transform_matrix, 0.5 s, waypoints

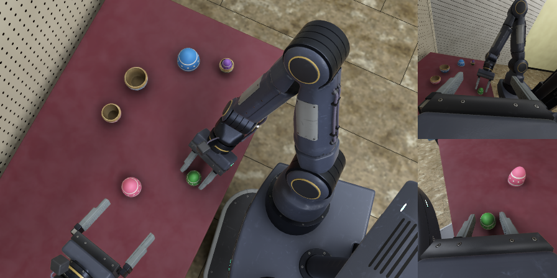R 331 -127 880, 33 65 -69, 89 -46 0, 55. L 415 36 1130, -36 -90 -23, -93 32 18, 110. Camera 237 42 2116, 7 -22 -97, -96 -29 0
right matrix: 0.319 0.889 0.329 0.331 0.611 -0.458 0.646 -0.127 0.725 -0.005 -0.689 0.880; gripper: 0.055
left matrix: 0.090 -0.929 -0.359 0.415 -0.278 0.323 -0.905 0.036 0.956 0.181 -0.229 1.130; gripper: 0.110

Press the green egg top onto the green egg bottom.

right matrix: 0.319 0.889 0.329 0.331 0.612 -0.458 0.645 -0.127 0.724 -0.004 -0.690 0.877; gripper: 0.015
left matrix: 0.089 -0.929 -0.359 0.415 -0.278 0.323 -0.905 0.036 0.957 0.180 -0.229 1.130
